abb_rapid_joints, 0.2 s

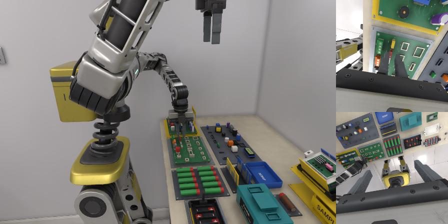R joints 148 16 -107 85 -35 98 -115, 339 -37 497, 0 0 -100, 0 -100 0, 110. L joints 75 69 -110 134 -119 71 -16, 274 248 52, 0 0 -100, 100 5 1, 15. Torso joints 474. Base. Camera 197 -693 523, 2 94 -35, 100 -3 -3
T_ROB_R: MoveAbsJ [148.3,16.4,-106.6,85.5,-35.3,98.2,-115.2], vmax, fine, tool0;
T_ROB_R: g_MoveTo 110.0;
T_ROB_L: MoveAbsJ [75.3,69.2,-109.8,134.0,-118.7,70.6,-16.5], vmax, fine, tool0;
T_ROB_L: g_MoveTo 15.3;
Set_torso [473.7];
Set_base [0.0,0.0,0.0];

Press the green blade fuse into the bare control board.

T_ROB_L: MoveAbsJ [77.8,64.5,-107.9,128.6,-113.5,71.5,-18.3], vmax, fine, tool0;
Set_base [0.1,-0.2,0.0];
